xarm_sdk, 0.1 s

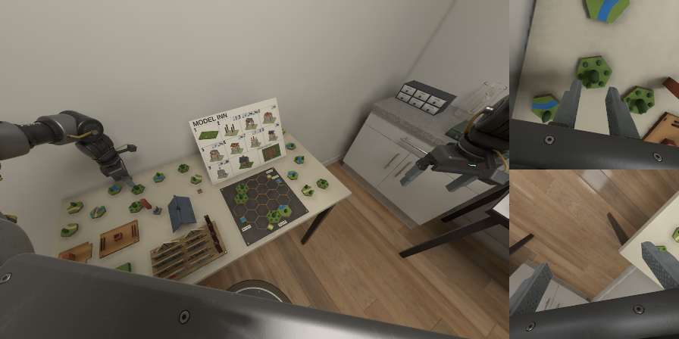R 470 -424 279, 0 0 -100, 0 100 0, 110. L 469 611 72, -1 0 -100, -67 -75 1, 30. Base. Head 9 50. Camera 126 12 667, 63 10 -77, 16 -99 0
right.set_servo_cartesian([469.9, -424.1, 279.0, -180.0, 0.0, -180.0])
right.set_gripper_position(850)
left.set_servo_cartesian([469.2, 611.0, 72.4, 179.7, 0.2, -41.7])
left.set_gripper_position(235)
base.move(0.0, 0.0, 0.0)
head.move(8.9, 50.1)

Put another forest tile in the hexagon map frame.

right.set_servo_cartesian([470.0, -423.9, 279.0, -180.0, 0.0, -180.0])
left.set_servo_cartesian([469.4, 611.1, 66.1, 179.7, 0.2, -41.7])
head.move(8.8, 50.1)
